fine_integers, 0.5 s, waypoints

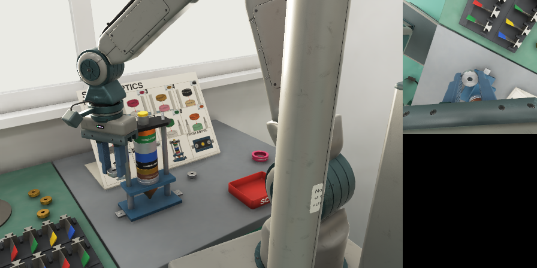R 367 260 182, -1 0 -100, 77 64 0, 27. Camera -319 378 541, 83 -40 -39, -44 -90 -1
36717,26008,18213,-13339,-28382,11,2739

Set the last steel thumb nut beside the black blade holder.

35672,26552,4662,-25383,-18400,-6,0
